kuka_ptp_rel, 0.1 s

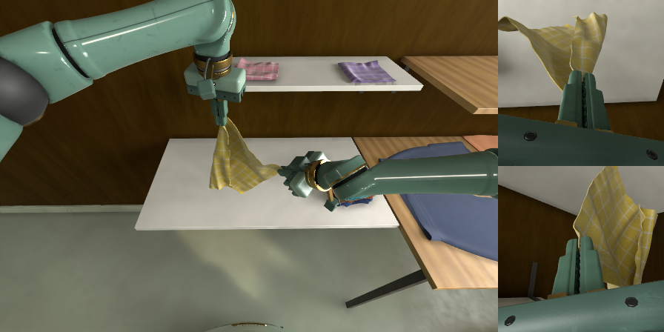R joints 86 47 -109 121 34 -50 65, 489 -97 1017, 63 45 -64, -73 64 -26, 2. L joints 101 17 -85 80 130 -119 89, 522 68 1167, 10 1 -99, 26 97 4, 2. Torso joints 408. Base. Head 0 48. Camera 123 0 1444, 67 0 -74, 0 -100 0

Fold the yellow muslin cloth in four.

R: PTP_REL {A1 2.83, A2 -0.31, A3 -1.54, A4 0.29, A5 4.23, A6 -0.04, A7 -2.89}
R: GRIP(0.0)
L: PTP_REL {A1 -0.75, A2 1.14, A3 0.82, A4 1.45, A5 -0.13, A6 -0.30, A7 -2.94}
L: GRIP(0.3)
